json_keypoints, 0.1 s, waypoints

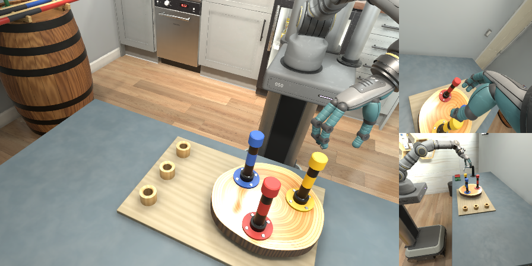R 644 126 276, 20 6 -98, 49 -87 5, 50, tips 13 8 104, 20 70 105, 5 71 105. Base. Camera 1072 46 577, -71 -29 -64, -43 90 6
{"arm": {"points": [620.2, 119.2, 393.0, 627.3, 156.4, 274.0, 661.2, 95.7, 277.3], "thumb": [12.7, 8.4, 104.4], "index": [20.4, 70.5, 105.2], "middle": [5.2, 70.8, 104.8]}, "base": [0.0, 0.0, 0.000]}

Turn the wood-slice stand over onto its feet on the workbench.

{"arm": {"points": [554.5, 114.4, 389.4, 575.5, 129.1, 267.2, 617.0, 78.2, 287.6], "thumb": [12.6, 8.6, 104.4], "index": [20.4, 70.0, 105.3], "middle": [5.2, 69.9, 104.8]}, "base": [0.1, -0.1, 0.000]}
